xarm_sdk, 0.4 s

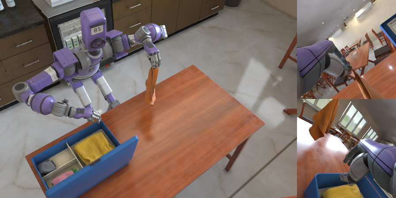R 501 -234 177, 27 39 -88, 51 72 47, 30, tips 15 24 124, 21 69 125, 4 69 126, -13 70 122. L 527 178 396, 58 -12 -81, -79 16 -59, 0, tips 14 -40 125, 21 -48 125, 4 -48 126, -13 -47 122. Base. Camera 1401 -590 1486, -49 41 -77, 61 79 3
right.set_servo_cartesian([500.6, -234.4, 177.2, 152.0, -0.2, 145.0])
right.set_gripper_position(265)
right.move_thumb(14.6, 24.3, 124.3)
right.move_index(21.1, 69.3, 125.3)
right.move_middle(4.2, 69.3, 125.5)
right.move_ring(-12.9, 69.6, 121.5)
left.set_servo_cartesian([526.6, 177.6, 396.5, -143.8, 0.0, -101.8])
left.set_gripper_position(0)
left.move_thumb(13.8, -40.4, 124.6)
left.move_index(21.4, -48.5, 125.1)
left.move_middle(4.3, -47.5, 125.6)
left.move_ring(-12.7, -47.1, 121.8)
base.move(0.0, 0.0, 0.0)

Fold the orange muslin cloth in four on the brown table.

right.set_servo_cartesian([501.7, -231.2, 178.2, 152.0, -0.2, 144.0])
right.set_gripper_position(274)
right.move_thumb(14.7, 22.7, 124.3)
right.move_index(21.1, 70.8, 125.3)
right.move_middle(4.2, 70.8, 125.5)
right.move_ring(-12.9, 71.1, 121.5)
left.set_servo_cartesian([528.4, 176.6, 396.5, -143.8, 0.0, -101.3])
left.move_thumb(16.3, -54.6, 119.6)
left.move_index(20.5, -41.5, 121.9)
left.move_middle(4.5, -43.8, 123.5)
left.move_ring(-12.6, -47.8, 121.8)
base.move(0.1, -0.1, 0.0)
